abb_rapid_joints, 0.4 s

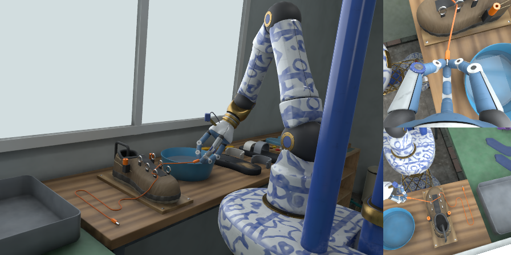R joints 22 21 -9 126 49 57 -24, 409 -33 109, 15 60 -79, 76 -58 -30, 3, tips 0 -11 146, 8 5 145, -6 3 144. Torso joints 500. Base. Camera -271 763 431, 67 -72 -20, -71 -69 9
MoveAbsJ [22.4,21.5,-9.0,126.2,48.7,57.2,-24.4], vmax, fine, tool0;
g_MoveTo 3.0;
Set_thumb [0.0,-11.4,145.7];
Set_index [8.2,5.4,145.2];
Set_middle [-6.5,3.2,144.0];
Set_torso [499.7];
Set_base [0.0,0.0,0.0];

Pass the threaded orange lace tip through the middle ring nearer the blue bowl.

MoveAbsJ [25.7,17.7,-13.5,130.9,46.5,55.3,-22.7], vmax, fine, tool0;
g_MoveTo 0.5;
Set_thumb [0.0,-9.3,144.6];
Set_index [5.4,2.5,143.4];
Set_middle [-5.8,3.0,143.6];
Set_base [-0.1,0.0,0.0];
